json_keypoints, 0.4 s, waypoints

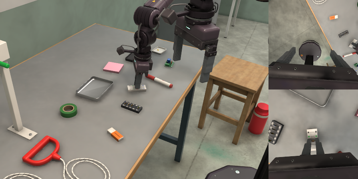R 466 -394 26, 9 -3 -100, -33 -94 0, 14. L 510 -32 309, 0 0 -100, 0 -100 0, 110. Camera 930 468 655, -38 -74 -56, -90 44 4
{"right": {"points": [455.1, -390.1, 145.9, 471.9, -377.8, 26.5, 460.9, -409.5, 26.4]}, "left": {"points": [510.6, -31.8, 428.8, 510.3, -96.5, 308.7, 510.5, 33.5, 309.0]}}

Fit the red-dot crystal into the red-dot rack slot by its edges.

{"right": {"points": [455.0, -389.6, 145.4, 474.2, -370.2, 26.1, 458.2, -416.1, 25.9]}, "left": {"points": [511.0, -31.6, 428.6, 510.8, -96.4, 308.6, 510.9, 33.6, 308.7]}}
